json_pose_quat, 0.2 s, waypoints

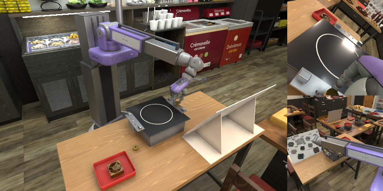R 718 -62 113, 1 0 -100, -33 -95 -1, 4, tips 14 30 122, 15 66 122, 7 33 70, -8 29 64, -17 31 57. Base. Camera 1140 -760 668, -59 60 -54, 71 70 0
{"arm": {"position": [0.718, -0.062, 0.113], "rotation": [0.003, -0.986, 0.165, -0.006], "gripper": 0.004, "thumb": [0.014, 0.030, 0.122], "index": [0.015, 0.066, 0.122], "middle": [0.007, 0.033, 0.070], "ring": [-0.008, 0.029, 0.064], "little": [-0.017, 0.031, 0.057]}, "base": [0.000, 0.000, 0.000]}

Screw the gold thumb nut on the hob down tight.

{"arm": {"position": [0.719, -0.063, 0.114], "rotation": [-0.003, -0.930, 0.367, -0.001], "gripper": 0.000, "thumb": [0.017, 0.043, 0.118], "index": [0.017, 0.057, 0.121], "ring": [-0.008, 0.029, 0.063], "little": [-0.017, 0.031, 0.058]}}
